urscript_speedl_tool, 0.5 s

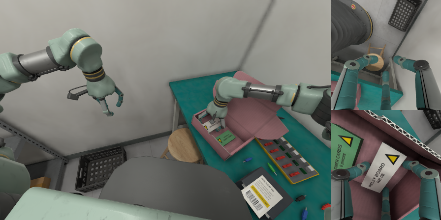R 240 550 380, 0 100 0, -50 0 87, 85, tips 0 -49 147, 45 25 147, -44 25 147. L -222 387 343, 0 100 0, -94 0 34, 41, tips 0 29 146, 25 -14 146, -24 -14 146. Base. Head 9 49. Camera 1375, 0 76 65, 100 0 0

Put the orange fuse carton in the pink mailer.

speedl(in_tool([0.010, -0.064, -0.200, -0.01, 0.00, 0.05]), a=5) # right
rq_move(107) # right
set_thumb([0.000, 0.000, 0.000]) # right
set_index([-0.006, -0.003, 0.000]) # right
set_middle([0.003, -0.002, 0.000]) # right
speedl(in_tool([0.000, 0.000, 0.000, 0.00, 0.00, 0.00]), a=5) # left
rq_move(180) # left
set_thumb([0.000, 0.000, 0.000]) # left
set_index([0.000, 0.000, 0.000]) # left
set_middle([0.000, 0.000, 0.000]) # left
set_base([0.000, 0.000, 0.000])
set_head([0.00, 0.00])
